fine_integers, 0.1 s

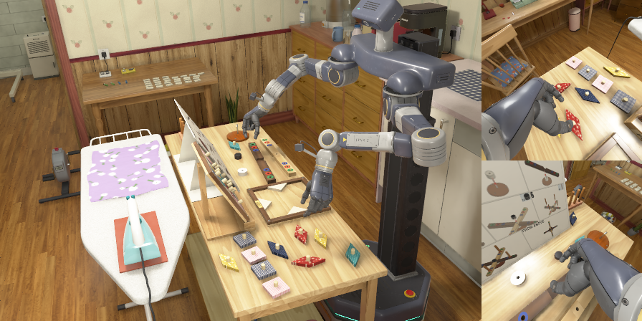R 475 -311 132, 24 31 -92, 46 -87 -17, 29, tips 15 13 124, 16 72 125, 6 44 75, -10 40 66, -21 39 60. L 484 315 137, 34 -29 -90, -25 -95 21, 29, tips 15 -13 124, 16 -72 125, 6 -43 74, -10 -40 66, -21 -39 60. Base. Camera 1001 1509 1010, -22 -86 -47, -96 29 -7
47460,-31142,13246,-27816,-6427,-4523,2942,1531,1347,12413,1559,7218,12544,598,4362,7451,-974,4049,6627,-2108,3907,5982,48446,31472,13681,28179,-3034,5509,2930,1533,-1349,12414,1559,-7212,12542,582,-4346,7401,-972,-3980,6631,-2108,-3910,5999,0,0,0

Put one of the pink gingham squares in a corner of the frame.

49590,-35681,12400,-28026,-6228,-5236,1771,1531,2347,12413,1559,6718,12544,583,4286,7512,-979,4063,6622,-2063,3902,5914,51310,32232,12553,27957,-4041,6243,1805,1533,-2349,12414,1559,-6711,12542,579,-4356,7403,-977,-3979,6615,-2063,-3905,6012,3,-4,-1
